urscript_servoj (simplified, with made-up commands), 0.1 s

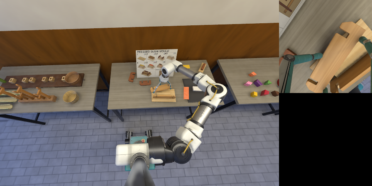R joints 108 47 -120 84 -78 71 22, 595 -253 71, 3 1 -100, -98 -19 -3, 136, tips 0 -15 198, 90 51 197, -90 52 197. Torso joints 338. Base. Camera 79 -11 1022, 43 -2 -90, -5 -100 0
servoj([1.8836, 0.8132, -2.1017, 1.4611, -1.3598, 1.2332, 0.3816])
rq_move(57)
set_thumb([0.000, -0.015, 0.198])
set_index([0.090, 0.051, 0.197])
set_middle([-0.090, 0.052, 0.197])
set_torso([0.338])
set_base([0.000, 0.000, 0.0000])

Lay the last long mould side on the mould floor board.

servoj([1.8693, 0.8453, -2.1239, 1.4304, -1.3724, 1.2185, 0.5667])
rq_move(79)
set_thumb([0.000, -0.006, 0.195])
set_index([0.089, 0.045, 0.198])
set_middle([-0.091, 0.046, 0.198])
set_base([0.000, 0.000, 0.0001])
